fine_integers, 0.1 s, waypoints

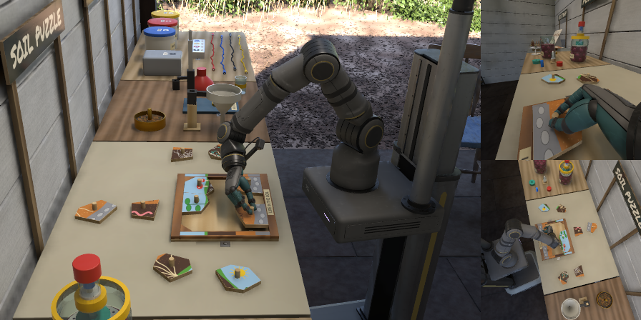R 392 118 899, -46 51 -72, 74 67 0, 2, tips 13 28 105, 13 47 106, 6 38 53. Base. Camera 693 1216 1630, -21 -86 -46, -97 22 3
39235,11764,89867,-9833,-22042,-3914,233,1277,2775,10507,1329,4731,10638,564,3805,5254,0,0,0

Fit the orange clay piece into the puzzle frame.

39374,11882,89033,-9797,-21889,-3906,0,1435,3895,10197,1548,3642,10297,561,3752,5315,-15,-92,4
